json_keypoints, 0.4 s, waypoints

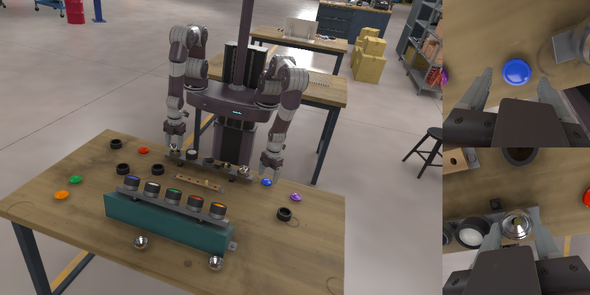R 304 -176 947, 0 0 -100, 0 -100 0, 50. L 262 288 889, 1 1 -100, -50 -86 -1, 74. Base. Camera 1459 394 1752, -82 -24 -53, -34 94 10
{"right": {"points": [304.3, -176.8, 1067.2, 304.5, -141.3, 947.3, 304.5, -211.6, 947.1]}, "left": {"points": [261.2, 287.3, 1008.8, 238.3, 247.5, 888.4, 285.7, 328.8, 889.3]}, "base": [0.0, 0.0, 0.000]}

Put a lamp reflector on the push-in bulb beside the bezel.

{"right": {"points": [290.5, -177.2, 1046.4, 290.5, -146.6, 926.4, 290.6, -207.2, 926.3]}, "left": {"points": [261.4, 285.8, 991.7, 238.6, 246.0, 871.2, 286.0, 327.3, 872.2]}, "base": [-0.1, 0.0, 0.000]}
